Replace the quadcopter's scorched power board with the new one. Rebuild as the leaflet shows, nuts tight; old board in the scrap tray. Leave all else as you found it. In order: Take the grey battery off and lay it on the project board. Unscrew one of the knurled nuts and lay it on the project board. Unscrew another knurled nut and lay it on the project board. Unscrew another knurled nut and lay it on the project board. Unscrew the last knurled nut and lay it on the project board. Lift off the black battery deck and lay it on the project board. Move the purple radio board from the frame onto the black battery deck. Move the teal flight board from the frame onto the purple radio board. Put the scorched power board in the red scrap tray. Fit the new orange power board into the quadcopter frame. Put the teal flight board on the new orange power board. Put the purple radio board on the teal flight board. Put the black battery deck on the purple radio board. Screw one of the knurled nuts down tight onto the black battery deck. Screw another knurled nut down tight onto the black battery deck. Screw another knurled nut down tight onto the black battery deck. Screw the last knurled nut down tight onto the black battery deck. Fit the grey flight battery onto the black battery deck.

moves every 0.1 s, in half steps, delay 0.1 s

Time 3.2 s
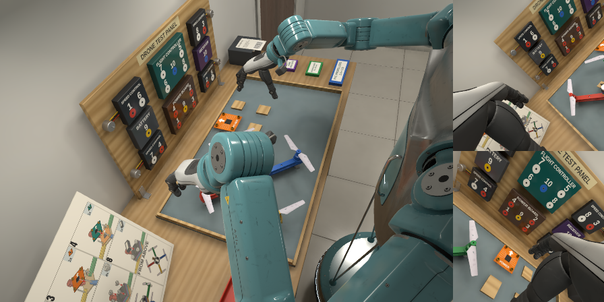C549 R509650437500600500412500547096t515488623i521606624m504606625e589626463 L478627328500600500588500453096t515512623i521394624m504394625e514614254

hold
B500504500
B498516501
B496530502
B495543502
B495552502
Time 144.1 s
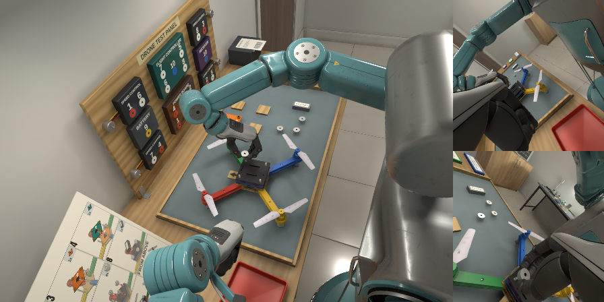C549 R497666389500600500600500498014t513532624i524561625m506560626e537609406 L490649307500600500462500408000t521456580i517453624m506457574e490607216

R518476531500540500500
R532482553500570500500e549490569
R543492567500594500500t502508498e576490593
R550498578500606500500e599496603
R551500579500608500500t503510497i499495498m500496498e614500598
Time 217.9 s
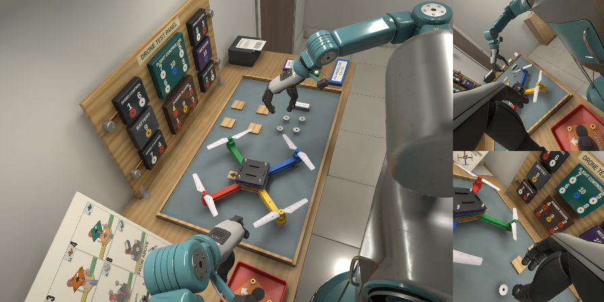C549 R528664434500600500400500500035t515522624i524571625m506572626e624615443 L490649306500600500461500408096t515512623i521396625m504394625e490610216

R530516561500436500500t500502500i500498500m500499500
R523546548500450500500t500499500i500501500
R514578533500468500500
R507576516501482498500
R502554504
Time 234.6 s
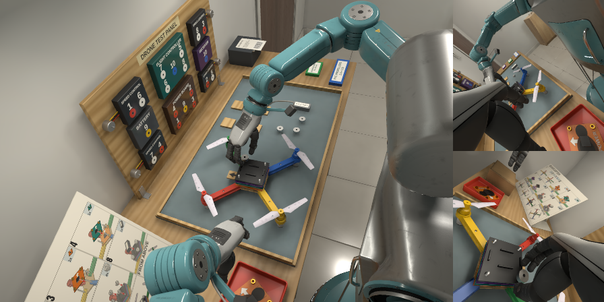C549 R497669389500600500435501424030t515525624i524569625m506569625e574612440 L490649306500600500461500408096t515512623i521396625m504394625e490609216

R500500500500402500500
R500500500500388500500
R498500499500380500500
R498500499502380501500t500501500i500498500m500498500
R497500497503380500500t500507500i500495500m500495500e409494419
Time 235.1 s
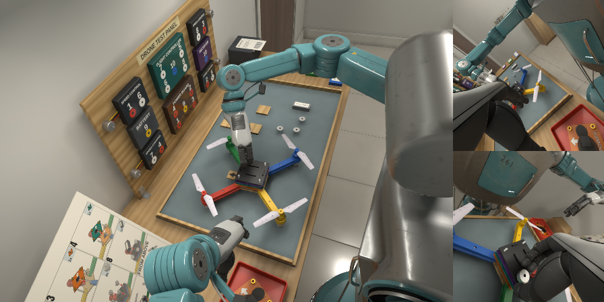C549 R497669389500600499520499402030t515524624i524569625m506569625e559622432 L490649306500600500461500408096t515512623i521396625m504394625e490609216

R498504499503378500500t500509500e416482414
R498502499503378500500t500503500i500495500m500495500e430466415
R498500499504384501500t500498500i500495500m500495500e445460425
R498500499504422501500t500501500i500499500m500499500
Rt500507498i500499499m500499499
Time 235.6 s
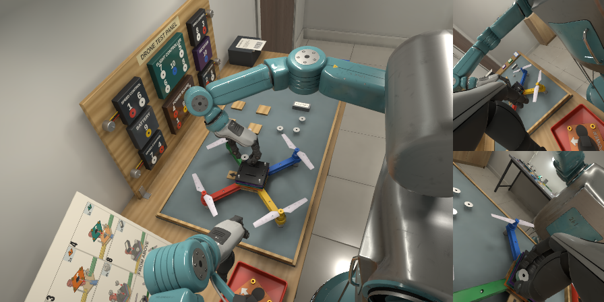C549 R497669388500600499596499473019t515528624i524562625m506562625e538617410 L490649306500600500461500408096t515512623i521396625m504394625e490609216

R499500504504534501500t501513497i499497498m500497498e510494513
R499500504502586501500t501513496i499495498m500495498
R502500504502614501500t502512497e552500572
R500500503502620501500t502510498i499494499
R502498501500622500500m500498499e583494585
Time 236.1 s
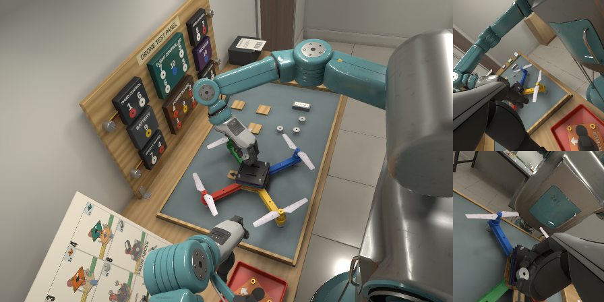C549 R497670389500600501564501423014t514532623i523562625m506560624e544617418 L490649306500600500461500408096t515512623i521396625m504394625e490609216

R503498503500622500500
R503500503500622500500e594482568
R503500500499620502500
R504498498499606502500e580462538
R503498497499592502500
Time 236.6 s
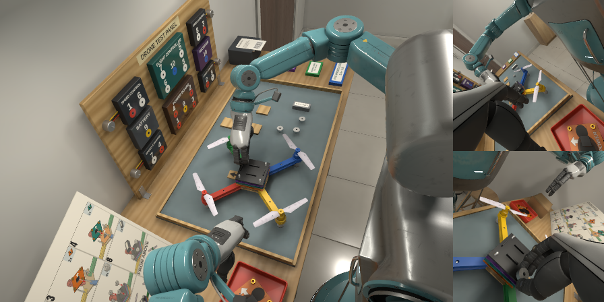C549 R497670389501600501453502412014t513533624i523562625m507561624e570611438 L490649306500600500461500408096t515512623i521396625m504394625e490609216

R503500497499584502500
R503498497497576503500e524442496
R503498497499568502500t504510497m499497499
R501500496500564500500e502470491 Le498500499
R501500496500568500500e496508502 Le498500499
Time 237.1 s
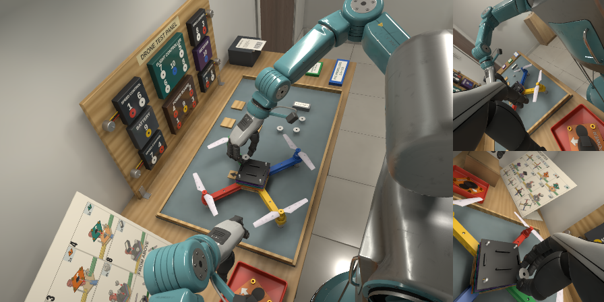C549 R498670389501600501408501461014t513532624i523561625m506560624e576599438 L490649306500600500461500408096t515512623i521396625m504394625e490609216

R501500496500580503500
R500498497500590503500
R498498496502600501500
R497500495502612501500
R497500495500618503500e407488433
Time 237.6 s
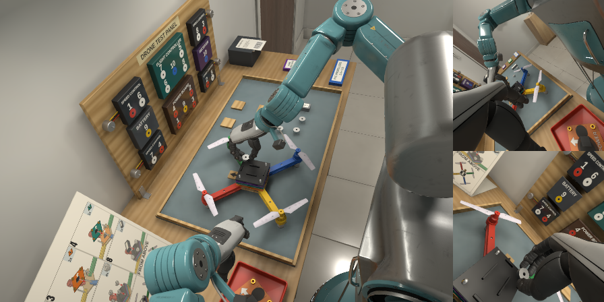C549 R498670389501600500411501545014t514532624i523562625m506560624e564600432 L490649306500600500461500408096t515512623i521396625m504394625e490609216

R498498496500620503500
R497498497502620501500e417504425
R498500499503620500500t504511497i499492498m500497499e427508426
R497498500503620500500e438508427
R497500500503620500500t503510498i499493498e450500429
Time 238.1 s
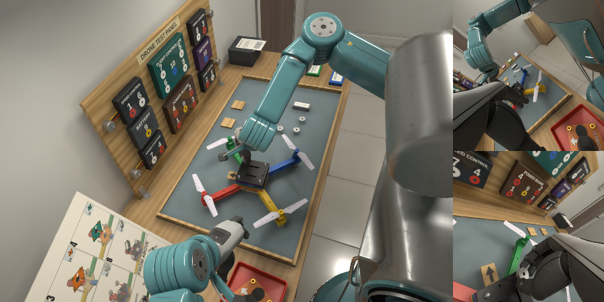C549 R497670388501600499501501600013t515532624i524562625m506560624e544601413 L490649306500600500461500408096t515512623i521396625m504394625e490609216

R498500499503590500500t501505499i499497499m500499500e470492449
R498498499502546501500t499500500i500501500m500501500
R499498502502516501500t500499500i500501500m500501500e498492490
Rt500498500i500502500m500502500
Rt501498500i500503500m500503500
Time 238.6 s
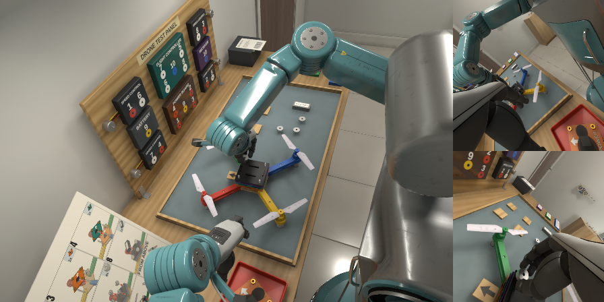C549 R497669388500600500543500590017t514530624i524563626m506561624e540599406 L490649306500600500461500408096t515512623i521396625m504394625e490609216

Rt501497500i500504500m500504500
Rt501494500i500505500m500506501
Rt501493500
Rt502493500m501504501
Rt501498500
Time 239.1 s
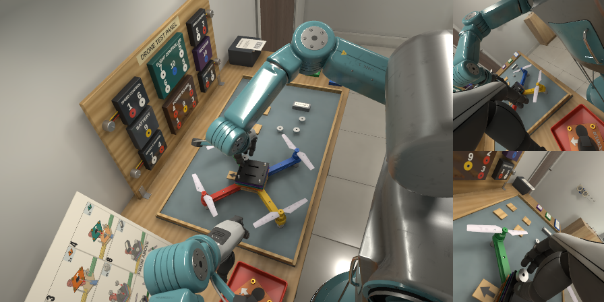C549 R497669388500600500543499590030t515523624i524569626m506568625e540599406 L490649306500600500461500408096t515512623i521396625m504394625e490609216

R500498500500480500500t500501500
R498498499500436500500m500501500
R498496499500400500500e536470538
R500496500500388500500
R502498501500388500500e556480560
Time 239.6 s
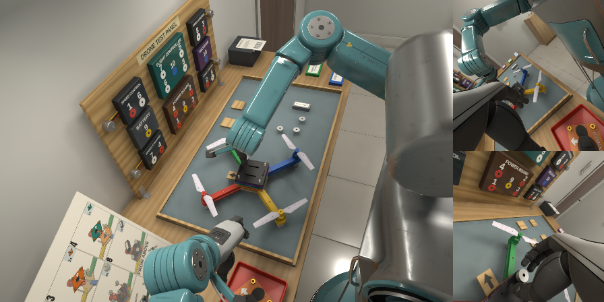C549 R497669388500600501481499598030t515524624i524569626m506569625e546594413 L490649306500600500461500408096t515512623i521396625m504394625e490609216

R502500501498388499500
R502500501498388499500e577496573
R502500501498388499500
R502500501500392500500e579514561
R502500501500396500500
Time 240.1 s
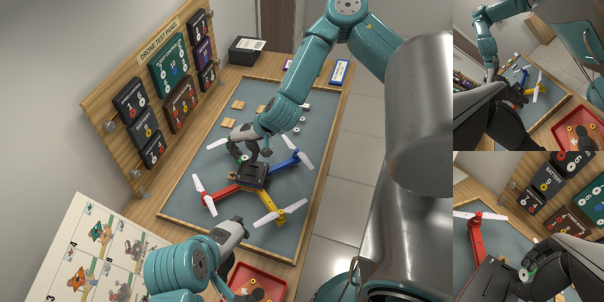C549 R497669388501600500409500542030t515524624i524569626m506569625e562594428 L490649306500600500461500408096t515512623i521396625m504394625e490609216

R500500503498404499500e558506533
R499500504498418499500e537494515
R497498503497430500500
R496498502499436502500i500499500e511520512
R496502502500436500500t500505500i500494500m500495500e503560521
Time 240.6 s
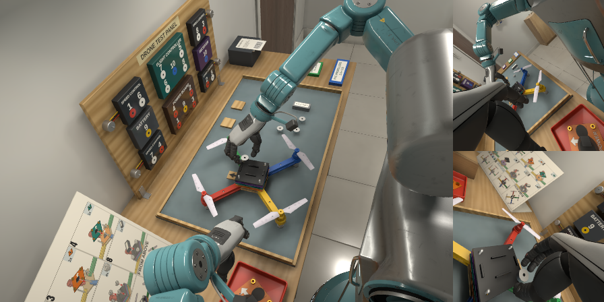C549 R497669388500600500408500460030t515524624i524569626m506569625e575596437 L490649306500600500461500408096t515512623i521396625m504394625e490609216

R499504502500432500500e498590524
R502502501500428500500i500494500m500495500e492592516
R500504503500420500500t500504500i500496500m500495500e473586501
R499504502500404500500t500504500i500497500m500496500
R500504500500410500500t500504500i500499499
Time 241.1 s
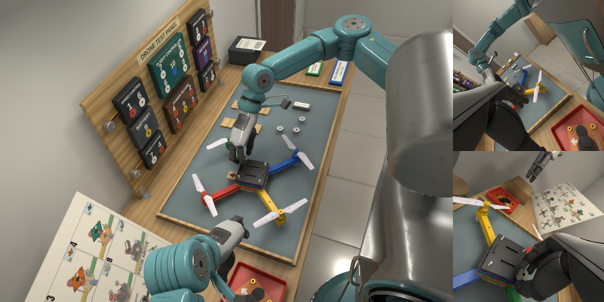C549 R497669389501600500449501414018t515530624i524563626m506563625e573615440 L490649306500600500461500408096t515512623i521396625m504394625e490609216

R500500500500446500500t500501499i500497499m500499499
R502500501502500501500t500505498i499494498m500498498
R502502501502556501500t501510497i499492498m500496498
R502500501502588501500t501510497e556470526
R502500501500592500500m500495498
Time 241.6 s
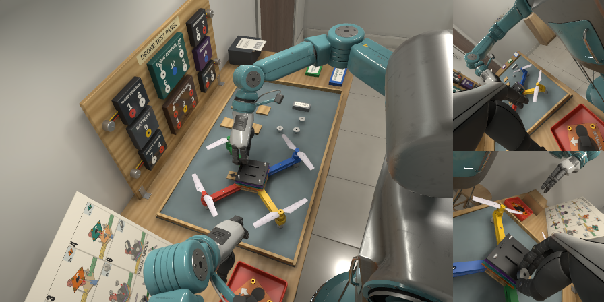C549 R497670389500600501447501415014t515533624i524562625m506562625e572617439 L490649306500600500461500408096t515512623i521396625m504394625e490609216

R502500501500586500500i498492498
R501500498500582500500
R501500498500580503500
R501500498500578503500
R501500498500584500500
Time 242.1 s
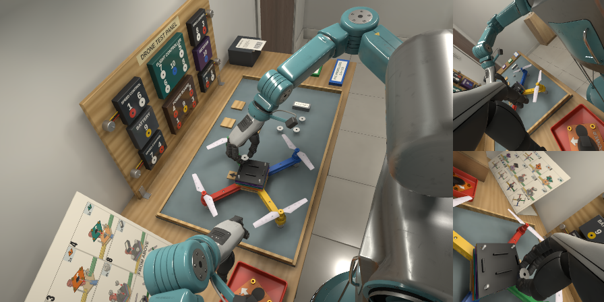C549 R497670389501600501405501468014t515533623i524562626m507561624e577610441 L490649306500600500461500408096t515512623i521396625m504394625e490609216

R501500498500594500500
R500500497500604503500
R500500497500610503500e419492453
R500500497502612501500
R498500499503612500500e410494430
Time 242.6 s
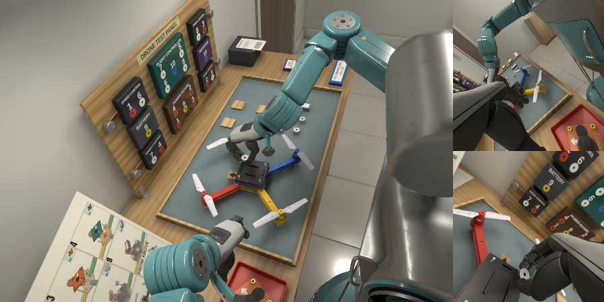C549 R497670388500600499418501557014t514532624i524561626m507561624e564609434 L490649306500600500461500408096t515512623i521396625m504394625e490609216

R500500497503612500500t503510498m499496499e419474422
R500500497502612501500e431450414
R500500497502614501500e442444410
R498500499500614500500e454472425
R498498499500594500500t501505498i499496498m500498499e467494446
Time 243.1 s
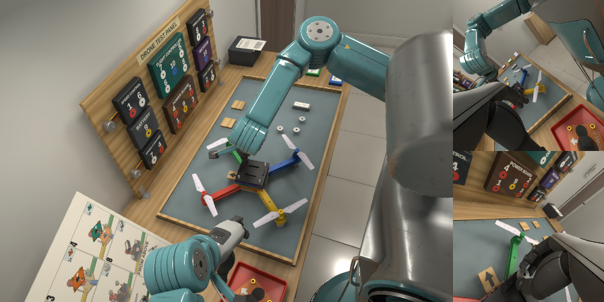C549 R497670388500600500508500600014t515533624i524561626m506561625e544601414 L490649306500600500461500408096t515512623i521396625m504394625e490609216

R500498500500556500500t500501500i500499500m500499500
R500498500500502500500t500499500i500501500m500501500
R500496500500442500500t500498500i500501500m500502500
R500496500500402500500t500498500i500502500m500503500e535470537
R501496498500388500500t500497500i500503500m500503500
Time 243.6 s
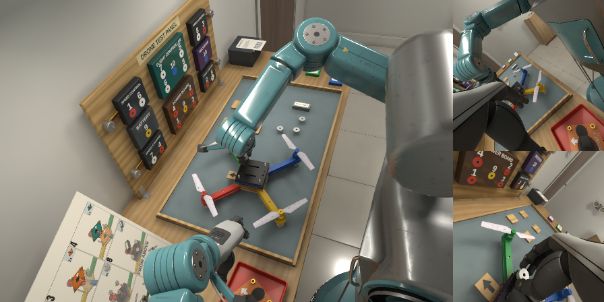C549 R497669388500600500503500600018t515530624i524563626m506563625e544597411 L490649306500600500461500408096t515512623i521396625m504394625e490609216

R503498500500386500500t500494500i500507500m500506500e558476559
R502498501500388500500t500495500
R502498501500388500500m501504500e576498571
R502500501500388500500i500501499
R502500501498388499500e585512563
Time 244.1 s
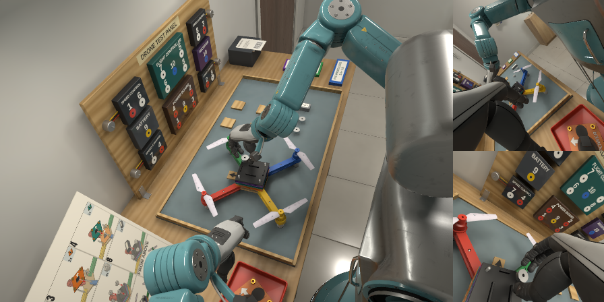C549 R497669388500600501414500552030t515525624i524570626m506569625e562595429 L490649306500600500461500408096t515512623i521396625m504394625e490609216

R500502503498390499500
R500500503500400500500e561502533
R500500503500416500500
R499498502498428499500
R496502502498434499500t500502500m500498500
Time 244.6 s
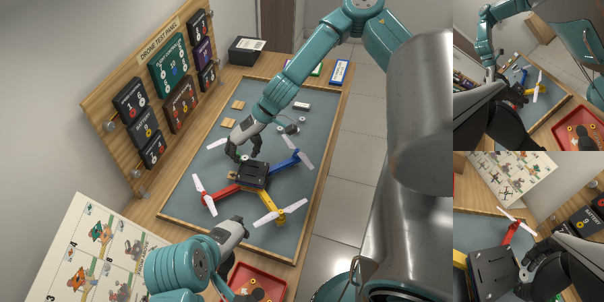C549 R498669388501600501405501468030t515525624i524569625m507569625e575596436 L490649306500600500461500408096t515512623i521396625m504394625e490608216

R496502502499434502500t500504500i500494500m500495500e502562520
R499502502499430502500t500504500i500491500e495592522
R500504503500428500500t500504500m500495500e488594514
R500502503500416500500t500503500i500496500m500495500e465580495
R500506500501400498500t500503500i500498500
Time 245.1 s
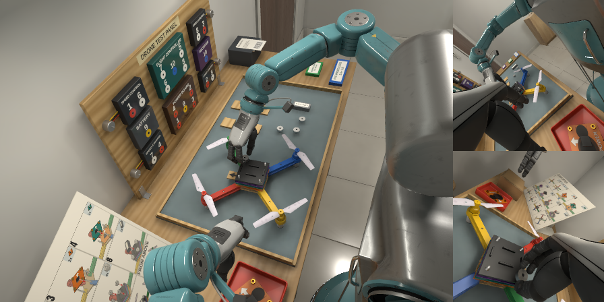C549 R497669389500600500446500416018t515530624i524562625m507563625e572616439 L490649306500600500461500408096t515512623i521396625m504394625e490609216

R498504499500418500500t500503500i500501500
R500500500500460500500t500501500i499499500m500499500
R502500501502518501500t501505498i499497499m500498499
R502500501502570501500t501508498i499495499m500496498
R502500501502592501500t501505498i499497499m500497498e556468526
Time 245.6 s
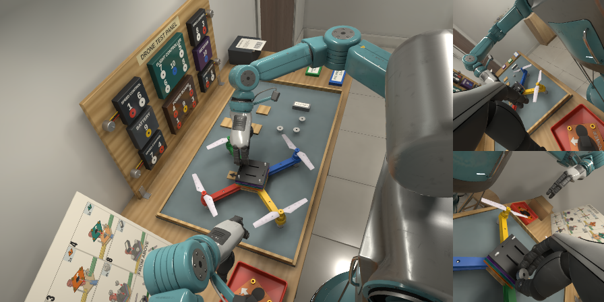C549 R497670389500600501457501410015t515532624i524562625m507561625e570619439 L490649306500600500461500408096t515512623i521396625m504394625e490609216

R502500501500590500500t501505499i499496499
R501500498500584500500t501507498i499495498m499496498
R501500498499580502500t501508498
R501500498500578503500t501509497i499494498m500495498
R501498498500578500500
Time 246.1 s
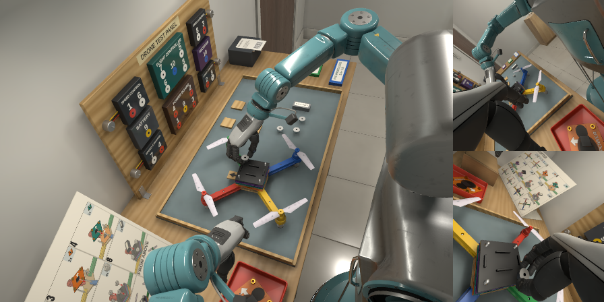C549 R497670389501600501409501459014t515532624i524561625m506561624e577611441 L490649306500600500461500408096t515512623i521396625m504394625e490609216

R501498498500588500500
R500498497500598503500
R500498497500604503500
R498498499500610500500e414486447
R497498497500614500500
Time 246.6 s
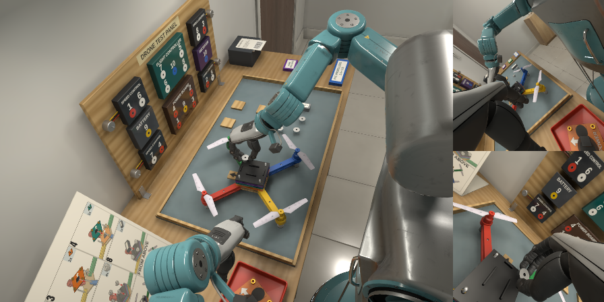C549 R497670388500600500415500553014t514532623i524561625m507561624e562609433 L490649306500600500461500408096t515512623i521396625m504394625e490609216

R497498497502614501500e413492430
R500500497501612498500e422470419
R500500497501612498500e434440408
R500498500501614498500e444452411
R500498500500614500500t503509498i499496499m499496499e455482429
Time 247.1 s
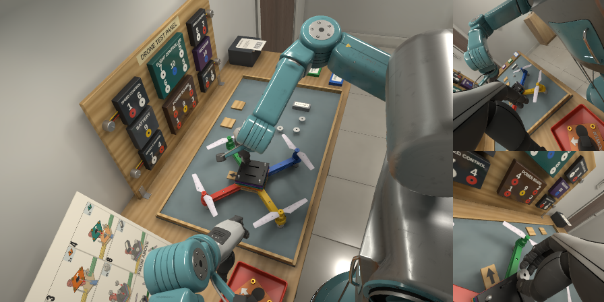C549 R497670388500600500503500600014t513532623i524561625m507561624e543600412 L490649306500600500461500408096t515512623i521396625m504394625e490609216

R498498499500584500500t502504499i500498499m500498499
R500496497500544500500t501500500i500501500m500500499
R501498498500516500500t501499500i500501500m500501500
Rt501498500i500502500m500501500
Rt500498500i500502500m500502500
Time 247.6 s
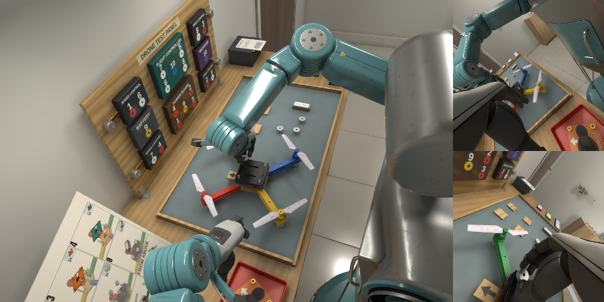C549 R497669388500600500543500590017t513530623i524563625m507563625e539601407 L490649306500600500461500408096t515512623i521396625m504394625e490609216

Rt500496500i500504500m500504500
R500500500500500500500
Rt501497500i500504500m500504500
Ri500501500m500502500
R503488505500492500500t502496501i500504501m500504501
R508470512500480500500
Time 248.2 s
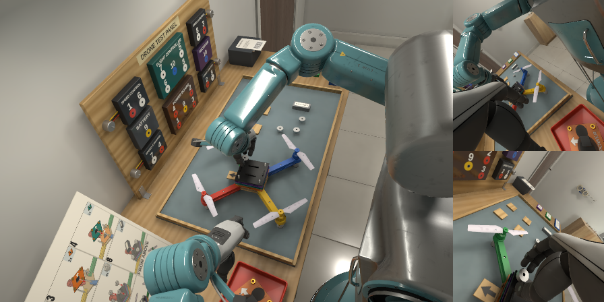C549 R497669388500600500543500590026t514526623i524567625m507567625e539601407 L490649306500600500461500408096t515512623i521396625m504394625e490609216

R518468528500456500500e540448531
R530480548500428500500i500501500e567438554
R541490560500410500500
R545496564498404499500
R544500563500402500500
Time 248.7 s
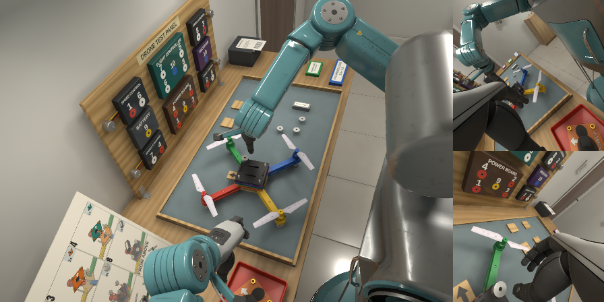C549 R504664399500600500485500599033t515523624i524570626m507570626e560590424 L490649306500600500461500408096t515512623i521396625m504394625e490609216

R544500563500402500500
R544500563501404498500
R541500563501406498500e666548560
R538500558500412500500
R536500551500420500500
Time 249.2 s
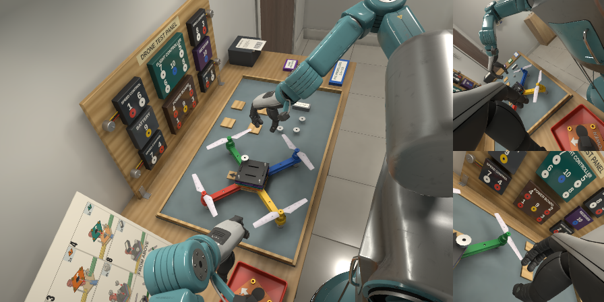C549 R515664415500600500418500557033t515523624i524570626m507570626e593597442 L490649306500600500461500408096t515512623i521396625m504394625e490609216

R533502548501426498500
R528504547501430498500
R530508546500432500500e550546503
R528514544500432500500e533540499
R525542536500444500500e513530497
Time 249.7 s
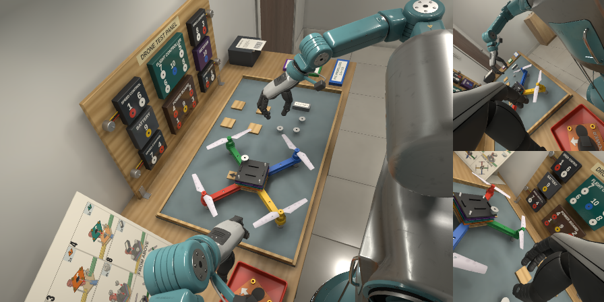C549 R524665428500600500401500486033t515523624i524570626m507570626e619613444 L490649306500600500461500408096t515512623i521396625m504394625e490609216

R515574523500462500500
R508576512503480500500
R505558504503492500500
R500532500
hold
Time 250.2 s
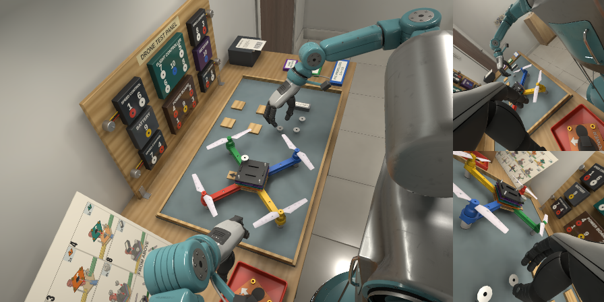C549 R527680433500600500407500462033t515523624i524570626m507570626e619617444 L490649306500600500461500408096t515512623i521396625m504394625e490609216

hold
hold
R503516500t500502500i500498500m500499500
R503530500498498499500t501506499i499496499m500497499
R502532501t500502500i500498500m500498500
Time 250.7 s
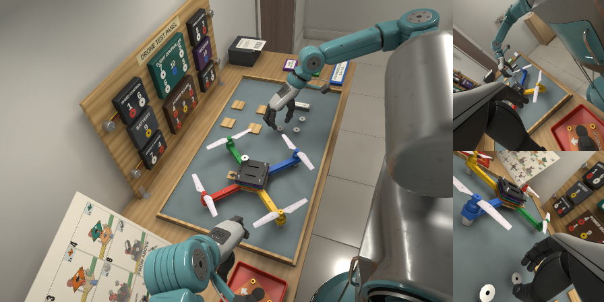C549 R527683433500600500407500462031t515524624i524570626m507570626e618618445 L490649306500600500461500408096t515512623i521396625m504394625e490609216

R500524500
R500514500
hold
hold
Rt500502500i500496500m500497500
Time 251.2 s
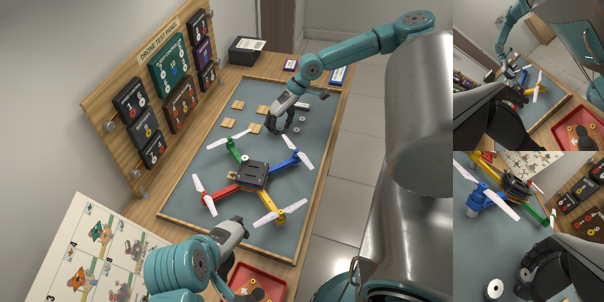C549 R527688433500600500408500462028t515525624i524568626m507568626e617619445 L490649306500600500461500408096t515512623i521396625m504394625e490609216

Rt500504500i500494500m500494500
Rt500505500i500494500
Rt500505500i500495500m500494500
Rt500504500
Rt500501499m500498499
Rt500505498i499497499m500497498
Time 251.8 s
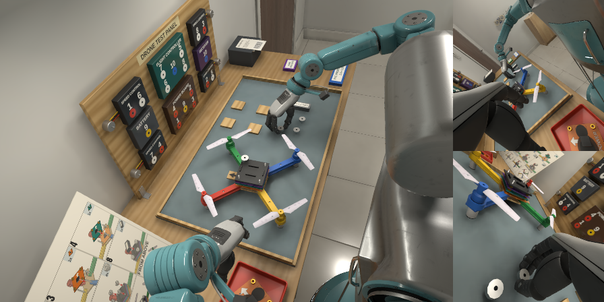C549 R527688433500600500408500462017t515530625i524561626m507562626e617619445 L490649306500600500461500408096t515512623i521396625m504394625e490609216

Rt501508497i499496498m499496497
Rm499496498
Rt500508498i499496499
hold
Rt500507499
